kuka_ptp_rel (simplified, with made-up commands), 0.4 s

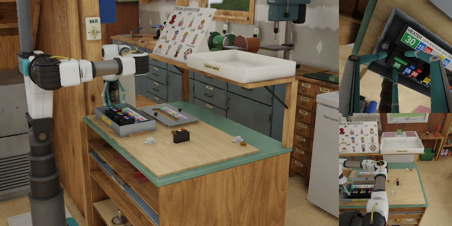R joints 93 3 -90 87 -89 91 -6, 421 167 952, -1 -1 -100, 0 -100 1, 58, tips 0 -34 199, 31 18 199, -32 17 199. Torso joints 348. Base. Camera -300 -1802 1558, 46 84 -30, 88 -48 -1

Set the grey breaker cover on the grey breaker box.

PTP_REL {A1 2.13, A2 0.51, A3 1.76, A4 -1.39, A5 1.95, A6 2.06, A7 -1.79}
GRIP(57.4)
